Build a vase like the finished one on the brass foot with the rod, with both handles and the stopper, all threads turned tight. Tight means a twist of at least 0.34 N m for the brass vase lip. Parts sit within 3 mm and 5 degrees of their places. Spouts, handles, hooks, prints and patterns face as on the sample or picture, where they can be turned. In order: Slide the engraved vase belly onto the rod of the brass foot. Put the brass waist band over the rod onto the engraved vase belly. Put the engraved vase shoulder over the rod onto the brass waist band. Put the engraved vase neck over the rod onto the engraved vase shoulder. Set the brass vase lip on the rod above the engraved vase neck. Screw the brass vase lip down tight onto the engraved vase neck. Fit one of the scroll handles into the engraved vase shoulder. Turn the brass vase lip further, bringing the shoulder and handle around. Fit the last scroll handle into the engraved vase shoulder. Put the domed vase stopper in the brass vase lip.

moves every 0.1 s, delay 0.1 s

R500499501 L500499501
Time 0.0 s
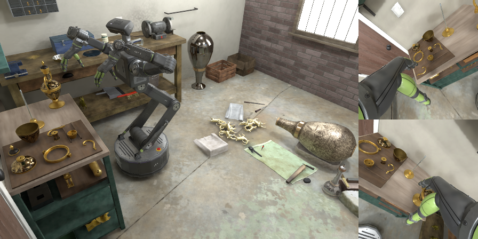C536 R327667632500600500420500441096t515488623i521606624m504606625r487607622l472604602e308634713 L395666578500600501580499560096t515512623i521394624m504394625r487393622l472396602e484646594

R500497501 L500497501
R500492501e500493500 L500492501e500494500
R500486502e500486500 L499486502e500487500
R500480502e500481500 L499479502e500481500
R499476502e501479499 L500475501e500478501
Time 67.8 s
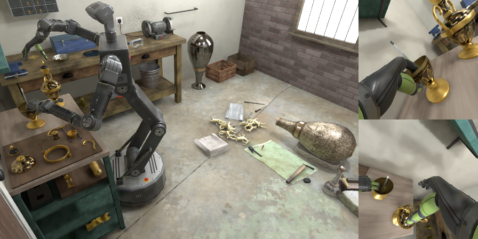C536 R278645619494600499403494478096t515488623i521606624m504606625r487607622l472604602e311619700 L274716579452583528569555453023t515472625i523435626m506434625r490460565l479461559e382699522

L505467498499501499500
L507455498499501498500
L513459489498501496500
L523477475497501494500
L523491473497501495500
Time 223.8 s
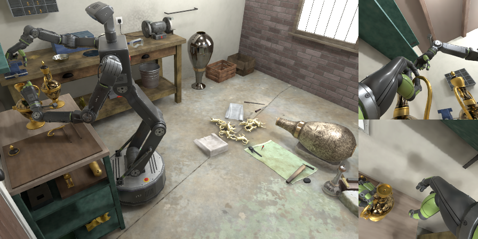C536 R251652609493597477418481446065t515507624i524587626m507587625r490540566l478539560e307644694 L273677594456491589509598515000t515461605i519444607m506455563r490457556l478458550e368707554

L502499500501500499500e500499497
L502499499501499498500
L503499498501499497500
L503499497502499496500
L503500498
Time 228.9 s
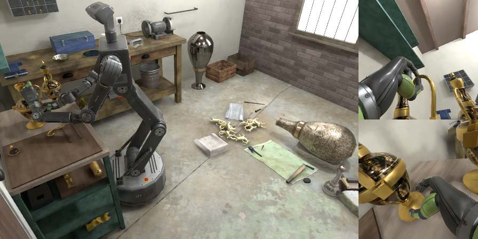C536 R267735593454546424415501553060t515509624i524584626m506585625r490540566l479539560e342706685 L274677593457490590509598515000t519461605i519444607m506455563r490457556l478458550e367706553

L500498500497499507500
hold
hold
hold
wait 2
L501499500499499501500
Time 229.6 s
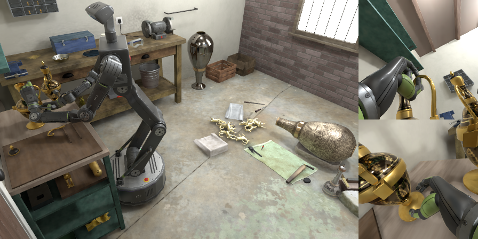C536 R267735593454546424415501553060t515509624i524584626m506585625r490540566l479539560e342706685 L273677593457489590500599512000t519461605i519444607m506455563r490457556l478458550e365704553

hold
L501499499t503480485
L502501499
L502503500
L501504501
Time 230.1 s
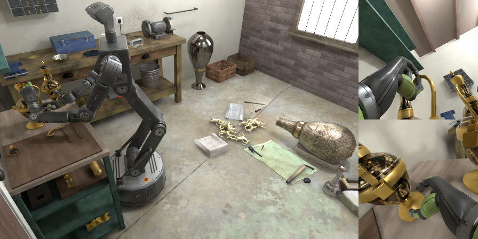C536 R267735593454546424415501553060t515509624i524584626m506585625r490540566l479539560e342706685 L273678592456489589499599511000t519461605i519444607m506455563r490457556l478458550e365704553

L501503501
L501503500
L501505500
hold
hold
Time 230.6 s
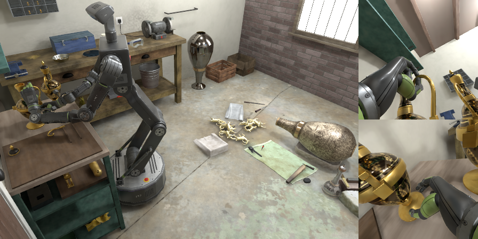C536 R267735593454546424415501553060t515509624i524584626m506585625r490540566l479539560e342706685 L273679592456489589499599512000t519461605i519444607m506455563r490457556l478458550e364704554

hold
L502506501
L503508501
L503510501500499500500
L502511501
L502513501e500500498
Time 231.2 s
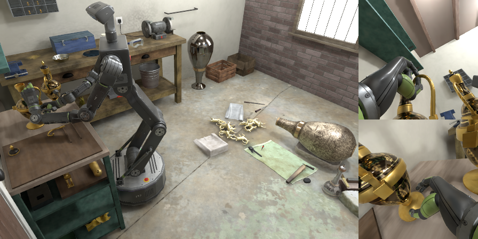C536 R267735593454546424415501553060t515509624i524584626m506585625r490540566l479539560e342706685 L274680592456488589498599512000t518460605i518442608m506455563r490457556l478458550e365704554

L502514501
L502515501t502483487i505524484
L502516502
L502517502
L501517501
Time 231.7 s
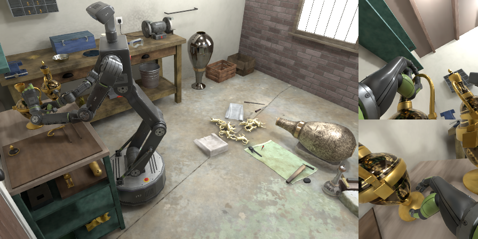C536 R267735593454546424415501553060t515509624i524584626m506585625r490540566l479539560e342706685 L274682592456488589498599512000t518457604i518440608m506455563r490457556l478458550e364704553

L501516501
hold
hold
hold
R496500494
R493501488
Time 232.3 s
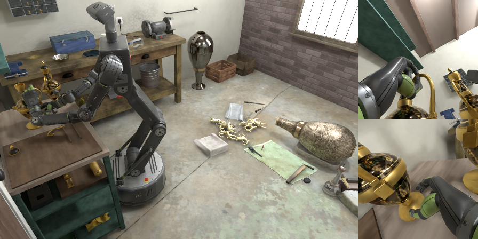C536 R267735593454546424415501553060t515509624i524584626m506585625r490540566l479539560e342706685 L274683592456488589498599512000t518457604i518439608m506455563r490457556l478458550e364704554

R491501485
R491501485
R491501485
R492500486
R495500492
